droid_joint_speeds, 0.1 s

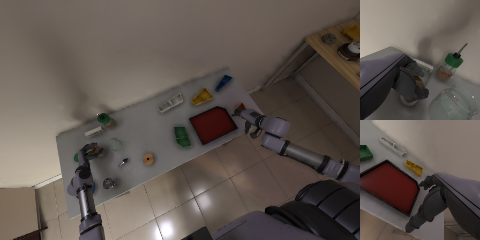R joints -45 57 117 12 -32 46, 315 -443 147, 0 0 -100, 100 0 0, 96, tips 15 -12 123, 26 105 124, 5 106 125, -16 106 122, -40 102 103. L joints 4 18 74 59 -23 19, 553 338 69, 46 -65 -60, -82 -57 0, 36, tips 16 -18 124, 22 -65 125, 5 -73 125, -14 -77 122, -33 -70 110. Torso joints 668. Base. Camera 211 -24 895, 33 -15 -93, -43 -90 0

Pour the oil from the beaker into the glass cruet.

[0.00, 0.00, 0.00, 0.00, 0.00, 0.00, 0.00, 0.000, 0.000, 0.000, 0.000, 0.000, 0.000, 0.000, 0.000, 0.000, 0.000, 0.000, 0.000, 0.000, 0.000, 0.000, 0.00, 0.00, 0.00, 0.00, 0.00, 0.00, 0.79, 0.000, 0.000, 0.000, 0.000, 0.000, 0.000, 0.000, 0.000, 0.000, 0.000, 0.000, 0.000, 0.000, 0.000, 0.000, 0.000, 0.000, 0.000, 0.00]
